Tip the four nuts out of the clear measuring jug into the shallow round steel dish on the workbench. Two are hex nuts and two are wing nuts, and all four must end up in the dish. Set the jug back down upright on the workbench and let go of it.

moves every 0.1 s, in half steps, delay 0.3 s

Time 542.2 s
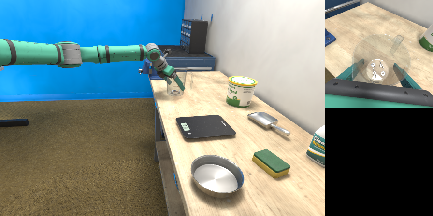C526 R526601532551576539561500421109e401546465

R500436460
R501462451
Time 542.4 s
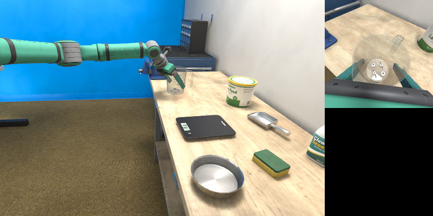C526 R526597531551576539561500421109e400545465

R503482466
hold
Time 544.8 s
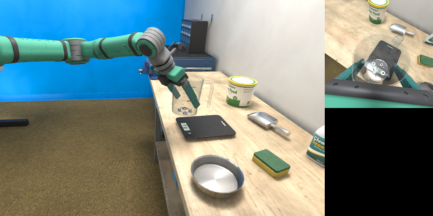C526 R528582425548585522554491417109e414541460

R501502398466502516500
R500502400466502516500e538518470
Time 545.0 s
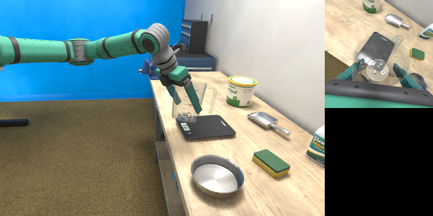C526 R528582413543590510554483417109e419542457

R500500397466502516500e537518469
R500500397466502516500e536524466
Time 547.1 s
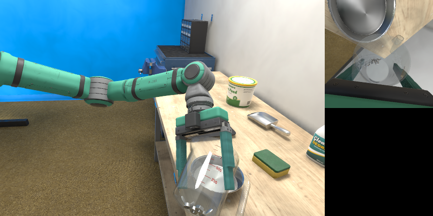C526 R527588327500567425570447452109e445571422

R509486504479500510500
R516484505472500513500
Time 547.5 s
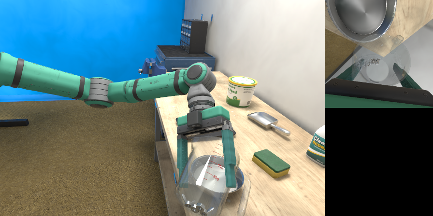C526 R528586328497559420572446457109e445572420

R508488510479498510500
R508488510482498510500
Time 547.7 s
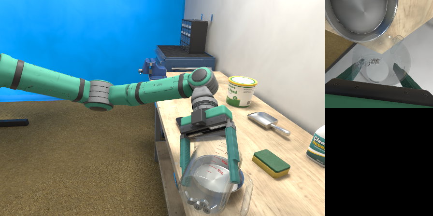C526 R530585329494550414576446463109e445574418

R505490510483500508500
R503490509483500508500e502504494
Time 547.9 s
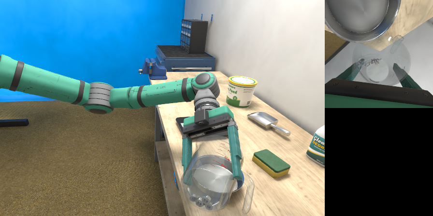C526 R531584330492542410578446468109e445576417

R505490510483500508500e502502494
R505492510483500508500
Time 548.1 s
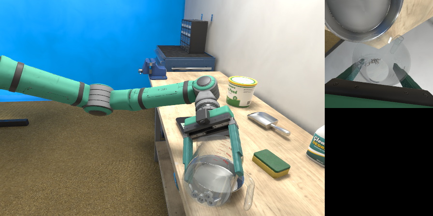C526 R532583331491536407580447472109e445577415

R506492509485500509500
R507490512485500509500
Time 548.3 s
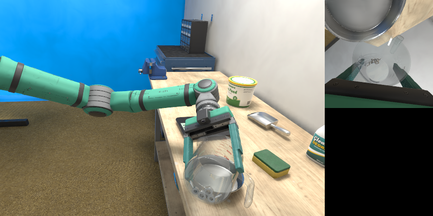C526 R532582332490530405581448475109e445577415

R507488512484500506500
R505490510484500506500
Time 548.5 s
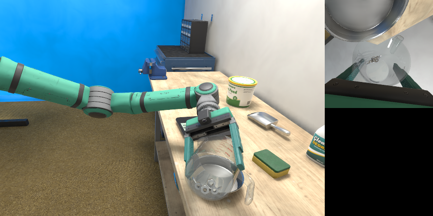C526 R533581333489524403583449478109e446578414

R505490510485500509500
R507492512486500507500
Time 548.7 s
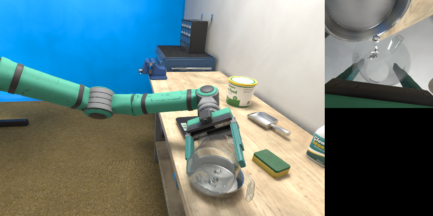C526 R534580334488518402585450481109e446579412

R505494508490500505500
R504496505492500505500
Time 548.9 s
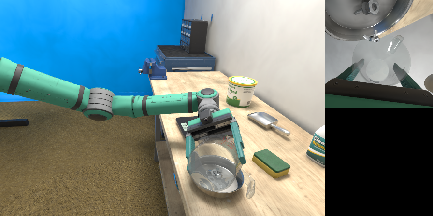C526 R534579336488511401586452484109e446579411

hold
hold
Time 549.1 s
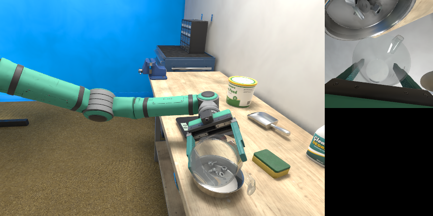C526 R535578337488507401587453486109e447579410

R499500502
hold
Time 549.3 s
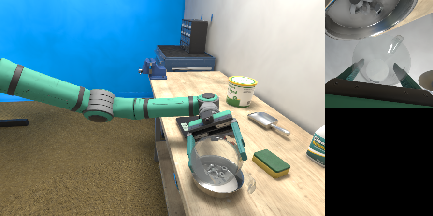C526 R535578337488505401588454487109e447579410

hold
hold
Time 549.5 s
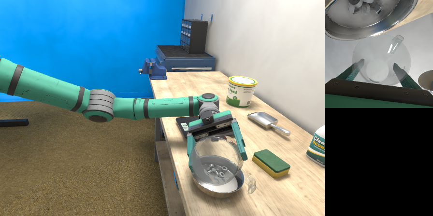C526 R535578337488505401588454487109e447579410

R500488512504500498500
R499476528508500495500
R495474552521500490500e498462544
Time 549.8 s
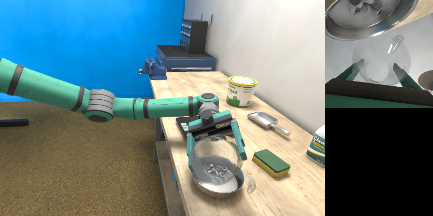C526 R535578337488505401588454487109e447579410

R494478572535500482500e494446561
R494486589543500478500e491440566
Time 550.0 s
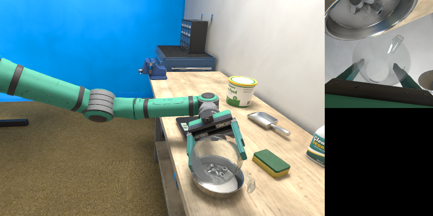C526 R535576339488507401587453486109e447578412

R495496592546500477500e488440563
R495500597546500477500e482442560
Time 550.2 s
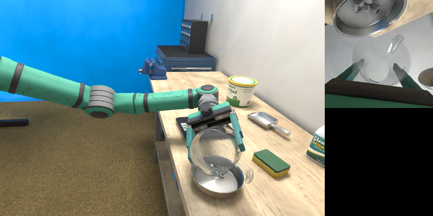C526 R534574345488517402585451481109e446572418

R495504599546500477500e477446557
R496508602547500476500e474452555
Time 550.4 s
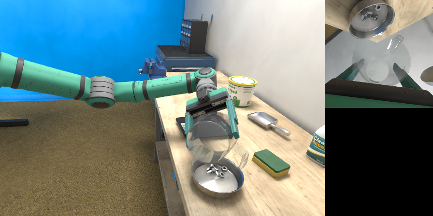C526 R534573355491534406580447473109e445566425

R497510603547498476500e471456553
R497510603546498477500e467460550
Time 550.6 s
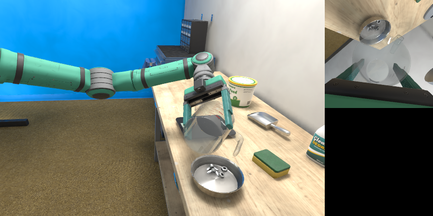C526 R533573363494547412577446466109e444563429

R497510603546498477500e464462548
R497510603547498478500e461466546
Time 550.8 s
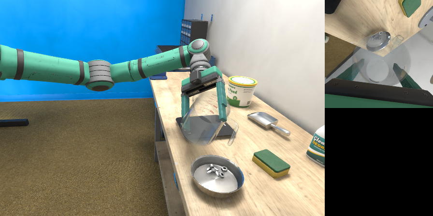C526 R533574377501565424571446454109e439555438

R497510603547498478500e458472542
R499510604547498478500e455476540
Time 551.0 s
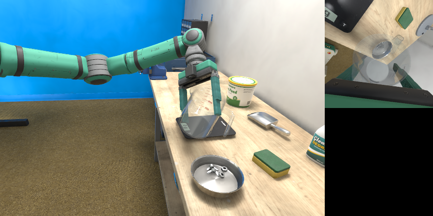C526 R533576389508577436566449446109e435551443

R498508606547496478500e452478541
R498506606547496478500e449482538
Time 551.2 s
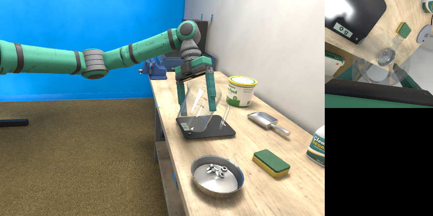C526 R533577400515586451563454437109e431548448

R496506605547498478500e449488534
R499506604547498478500e449490531
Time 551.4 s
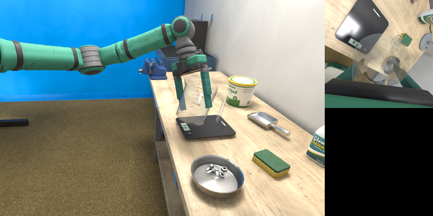C526 R533578412523592468560460430109e425546452

R498506606545498479500e447494530
R496504612545496479500e447498527
